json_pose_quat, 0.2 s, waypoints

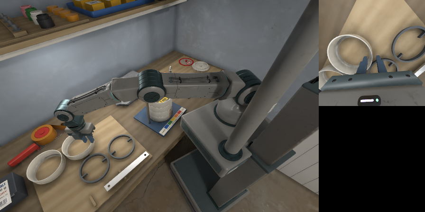R 322 664 88, -1 0 -100, -51 -86 1, 26. Base. Camera -195 511 736, 62 -30 -73, -47 -88 -3
{"arm": {"position": [0.322, 0.664, 0.088], "rotation": [0.003, 0.965, -0.263, -0.006], "gripper": 0.026}, "base": [0.000, 0.000, 0.000]}

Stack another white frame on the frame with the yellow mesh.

{"arm": {"position": [0.322, 0.664, 0.078]}}
